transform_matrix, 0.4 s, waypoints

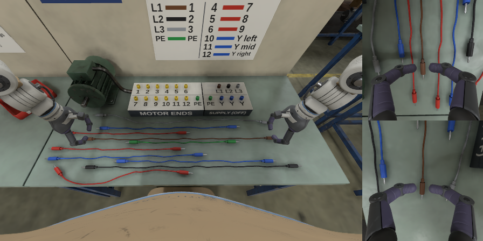R 359 -358 48, 0 20 -98, 100 1 0, 22, tips 0 -19 130, 0 19 130. L 354 367 48, 0 -20 -98, -100 -1 0, 22, tips 0 20 130, 0 -19 130. Base. Head 0 57. Camera 90 0 565, 54 0 -84, 0 -100 0
right matrix: -0.005 1.000 -0.003 0.359 0.980 0.006 0.197 -0.358 0.197 -0.002 -0.980 0.048; gripper: 0.022; thumb: 0.000 -0.019 0.130; index: 0.000 0.019 0.130
left matrix: 0.007 -1.000 0.004 0.354 -0.980 -0.008 -0.199 0.367 0.199 -0.003 -0.980 0.048; gripper: 0.022; thumb: 0.000 0.020 0.130; index: 0.000 -0.019 0.130
base: 0.000 0.000 0.000
head: -0.001 0.999

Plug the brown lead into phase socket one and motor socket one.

right matrix: -0.008 1.000 -0.003 0.360 1.000 0.008 -0.011 -0.358 -0.011 -0.003 -1.000 0.003; thumb: 0.000 -0.020 0.130
left matrix: 0.004 -1.000 -0.002 0.356 -1.000 -0.004 0.007 0.368 -0.007 0.002 -1.000 0.001
